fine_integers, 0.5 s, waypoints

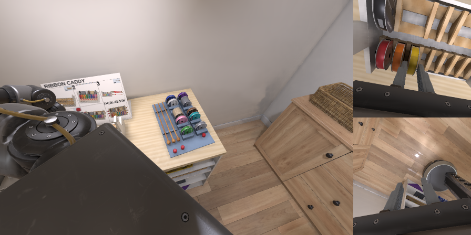R 446 -414 314, 0 0 -100, -98 -18 0, 40. L 49 659 98, -6 -8 -99, 83 -56 0, 23. Base. Head 40 50. Camera 109 50 708, 49 41 -77, 64 -77 0
44630,-41357,31378,24151,-20048,55,4013,4877,65923,9770,27343,14489,-1417,2258,0,0,0,6971,8732

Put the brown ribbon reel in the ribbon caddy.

44608,-41415,31363,24156,-20053,46,4013,10070,61413,14378,28881,10946,-842,3158,0,2,-4,6954,8726
